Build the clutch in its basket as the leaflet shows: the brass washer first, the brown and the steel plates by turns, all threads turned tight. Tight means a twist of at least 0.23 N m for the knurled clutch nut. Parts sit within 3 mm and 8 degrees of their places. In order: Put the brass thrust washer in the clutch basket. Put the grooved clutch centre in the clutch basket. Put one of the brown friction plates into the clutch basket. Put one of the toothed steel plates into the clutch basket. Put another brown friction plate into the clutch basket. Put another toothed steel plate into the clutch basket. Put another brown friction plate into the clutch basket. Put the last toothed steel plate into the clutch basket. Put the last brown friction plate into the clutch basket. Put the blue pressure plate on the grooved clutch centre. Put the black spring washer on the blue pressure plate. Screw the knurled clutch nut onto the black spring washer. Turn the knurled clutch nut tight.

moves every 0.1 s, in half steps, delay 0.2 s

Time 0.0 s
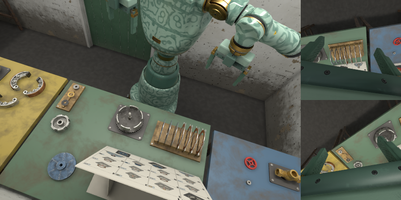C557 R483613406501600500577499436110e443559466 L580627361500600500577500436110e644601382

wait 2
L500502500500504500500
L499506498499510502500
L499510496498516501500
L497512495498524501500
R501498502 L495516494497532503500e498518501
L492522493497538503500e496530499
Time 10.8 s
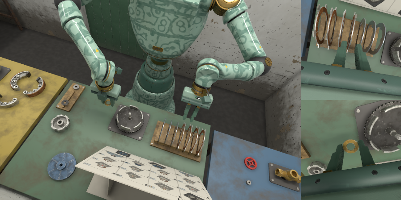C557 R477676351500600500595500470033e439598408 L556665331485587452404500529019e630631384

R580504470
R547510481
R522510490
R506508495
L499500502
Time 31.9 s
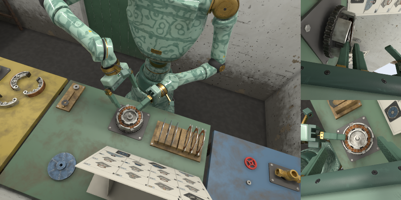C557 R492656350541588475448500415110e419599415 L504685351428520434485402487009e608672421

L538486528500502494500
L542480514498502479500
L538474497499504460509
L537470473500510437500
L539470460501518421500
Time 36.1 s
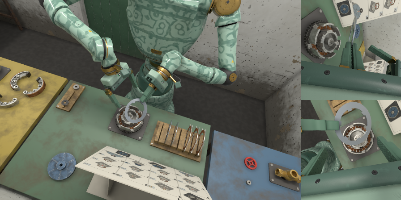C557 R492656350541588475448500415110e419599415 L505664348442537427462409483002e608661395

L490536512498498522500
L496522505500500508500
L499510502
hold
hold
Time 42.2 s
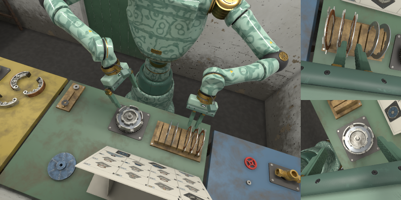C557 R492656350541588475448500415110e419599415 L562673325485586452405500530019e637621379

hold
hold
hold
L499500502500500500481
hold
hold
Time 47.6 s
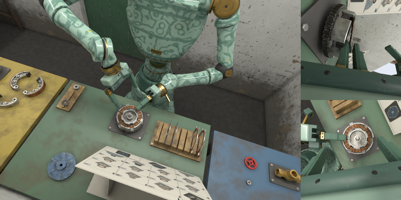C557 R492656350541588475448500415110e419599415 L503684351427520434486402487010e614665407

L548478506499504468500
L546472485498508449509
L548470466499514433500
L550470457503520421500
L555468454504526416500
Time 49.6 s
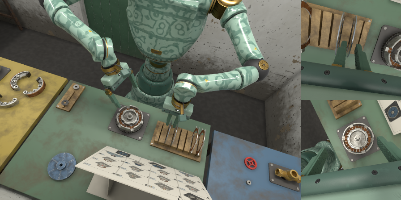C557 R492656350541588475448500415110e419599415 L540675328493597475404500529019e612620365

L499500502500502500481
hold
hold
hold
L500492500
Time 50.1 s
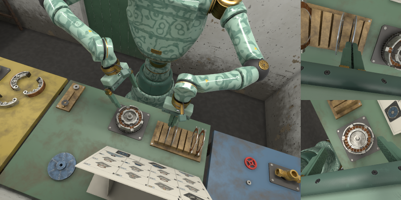C557 R492656350541588475448500415110e419599415 L540675328492597475405500530002e612620365

L500480500
L499460502498498501500
L494436505496494505500
L482430511492486512500
L462444522486476527500
L445464532478466539500
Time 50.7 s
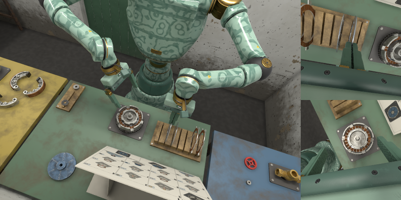C557 R492656350541588475448500415110e419599415 L539665328491596473404498527002e613614364

L432480540476458553500
L424488544477454564500
L424494546479456569500
L426500547483460572500
L431510544485464577500
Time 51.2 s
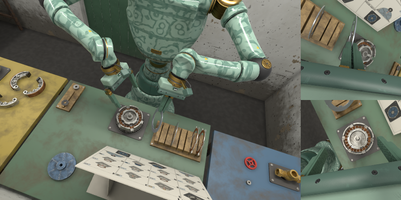C557 R492656350541588475448500415110e419599415 L523658338465578448409458497002e613624367

L438522540487468580500
L446536534489474580500
L454546530493480573500
L465552527495488559500
L475548520496494543500e491546550
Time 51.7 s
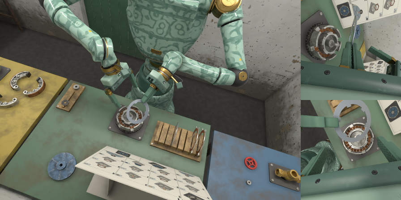C557 R492656350541588475448500415110e419599415 L506664348442538428461409484002e609651383

L486538512497498524500e494524527
L496524507499500510500
L499512504
hold
hold
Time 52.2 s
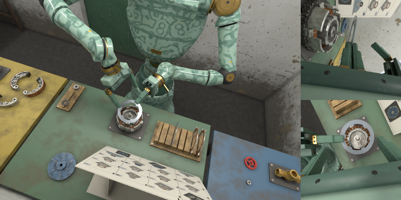C557 R492656350541588475448500415110e419599415 L501673351437520425487402485002e608658390

hold
L500506500
L500516500
L500528500
L502536501499502502500
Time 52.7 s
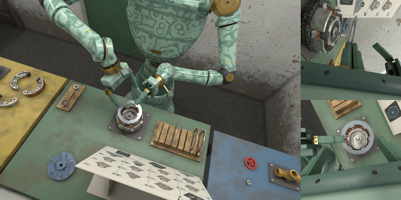C557 R492656350541588475448500415110e419599415 L501675351437520425487402485002e608658391

L502536501
L502530501500500500500
L500520500
L500514500
hold
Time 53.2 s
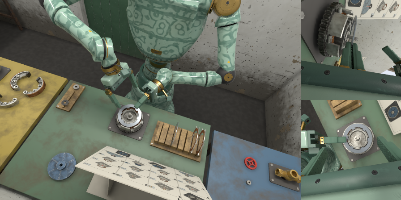C557 R492656350541588475448500415110e419599415 L501683351436520425487402485002e607660393

hold
hold
L500500500500500500510
L500500500500500500508
hold
hold
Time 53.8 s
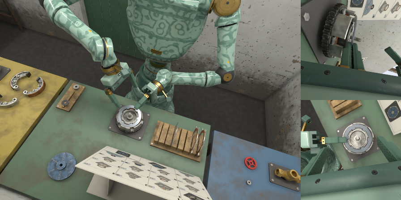C557 R492656350541588475448500415110e419599415 L501684351436520425487402485011e607660393

L503498505
L509496511
L519492520
L531486530499500498500
L547482524498500487500e542482498
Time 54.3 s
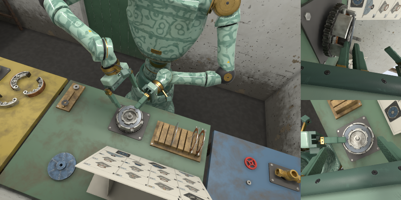C557 R492656350541588475448500415110e419599415 L503684352436520425487402485009e609660394

L565480507496502470500
L583474481496506451500
L600470459493512431500
L610468445495518419510e573384438
L618466441499524414500
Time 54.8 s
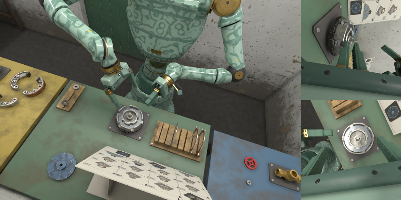C557 R492656350541588475448500415110e419599415 L519679354442534426462408488009e624648389

L620466440500528415500
L620464440504534416500
L620464442509538421500
L617464443514540425500
L600476446514536438500
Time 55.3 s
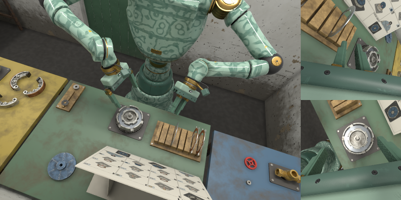C557 R492656350541588475448500415110e419599415 L550670338465570437409460506019e641616381

L573492451514530454500
L544514459509520471500
L517534465504510487500
L499540475
L495532482
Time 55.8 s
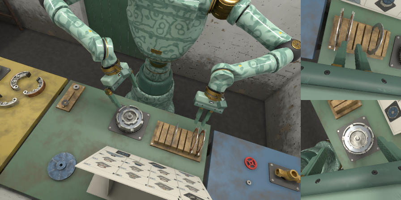C557 R492656350541588475448500415110e419599415 L569668325484586452404499529019e642608380

L497518491
hold
L500500500
hold
hold
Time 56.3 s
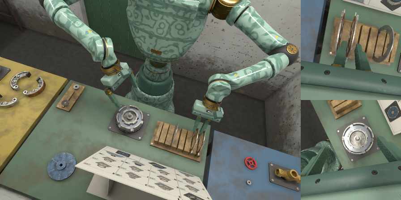C557 R492656350541588475448500415110e419599415 L569674322485586452405499530019e640610379

L500498500501500498481
hold
L499500502500500500500
hold
L501490502
L500476500
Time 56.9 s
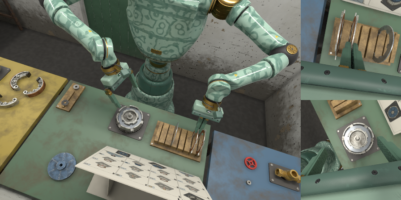C557 R492656350541588475448500415110e419599415 L568674322485586452404500530003e640610379

L501450498
L500422500
L497404503499498502500
L490400505499496504500
L469414512496492513500
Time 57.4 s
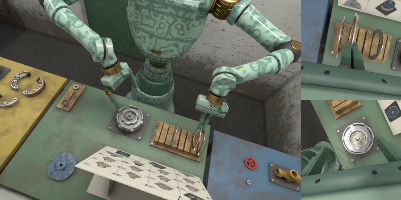C557 R492656350541588475448500415110e419599415 L568659322484586452404499529003e642605379

L439436523493484529500
L408462537490474547500
L385484549491470560500e473524479
L376500553492470569500e464540475
L376516553495472574500
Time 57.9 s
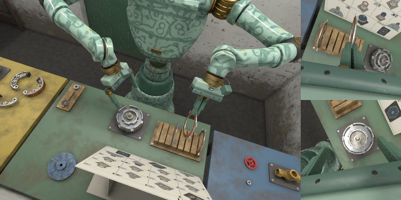C557 R492656350541588475448500415110e419599415 L550645329468575443405470513003e638604376

L380534552498474577500
L387550550502478578500
L394562548506484579500
L398568547508488578500
L410570544509492569500
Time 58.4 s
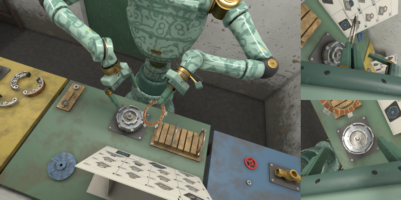C557 R492656350541588475448500415110e419599415 L520655342440544433444417495003e624630375

L428570537508496557500
L450560527504498541500e466568550
L474544517502500521500e478538531
L489526509502500509500
hold
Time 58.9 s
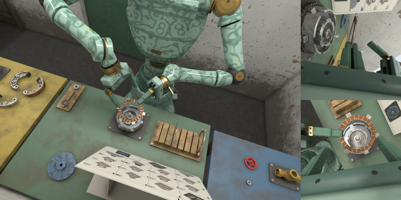C557 R492656350541588475448500415110e419599415 L503671350429518432486402488003e614653387

hold
hold
L502506501
L502514501500502500500
L502526501
L502534501500502500500
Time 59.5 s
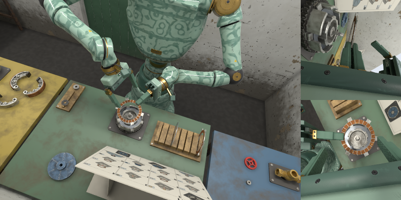C557 R492656350541588475448500415110e419599415 L502673350428518433487402488003e613654389

L502536501498502499500
L502532501
L502528501500502500500
L501524502
L499516502
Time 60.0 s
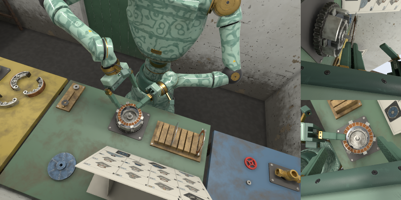C557 R492656350541588475448500415110e419599415 L503682350427518434487402488003e613657391

L500508500
L500504500
hold
hold
hold
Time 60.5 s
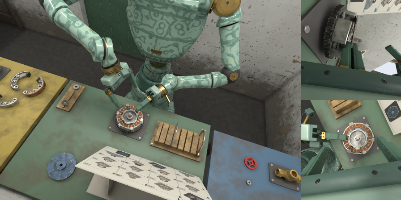C557 R492656350541588475448500415110e419599415 L503685350427518434486402488003e613657392

L500498500500500500510
L500498500500500500507
hold
hold
L505502506
L509500511
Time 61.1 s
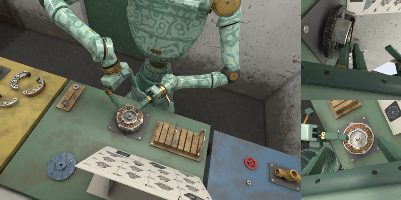C557 R492656350541588475448500415110e419599415 L503685350427518434487402488009e613657392

L521496521
L535490531501500496500e536488506
L547484524500502485500e544470492
L553478503497502468500e545452469
L556474479499506448509
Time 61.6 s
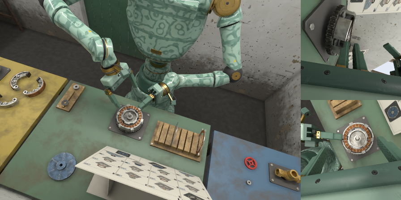C557 R492656351541588475448500415110e419599415 L508684354427520434484402488010e619655393

L560470459500514429500
L565466450502522417500
L570466448503526413500
L572464448509532415500
L572460448514536417500
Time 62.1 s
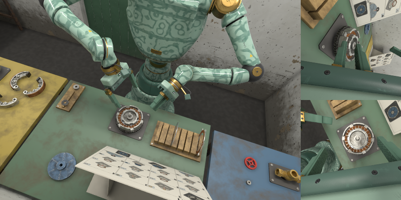C557 R492656350541588475448500415110e419599415 L524676346442556441434425494019e627629375

L574458449518540420500
L571460450522544425500
L561468456523542438500
L546486464522532454500
L529512471515520469500
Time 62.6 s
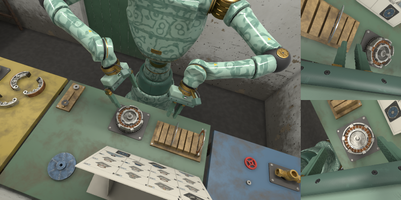C557 R492656350541588475448500415110e419599415 L543666332479591465403484518019e623602366

L511536476508510486500
L501544484502504494500
L499536489
L499520496
hold
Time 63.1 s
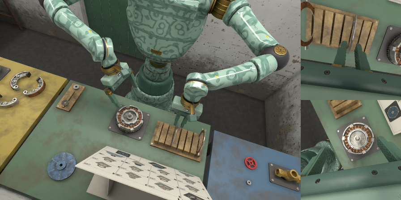C557 R492656350541588475448500415110e419599415 L547673326493597475405500530019e617604364

hold
L499500502
hold
L500498500
L501496498
L501496496501500502481
hold
